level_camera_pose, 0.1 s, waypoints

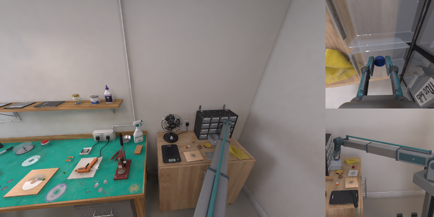R 664 803 944, 13 98 15, -9 -14 99, 28. Base. Camera 861, 0 43 90, 100 0 0
R666701486513598515491486599028 B500500500

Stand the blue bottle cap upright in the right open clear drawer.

R666704487513598515490486599023
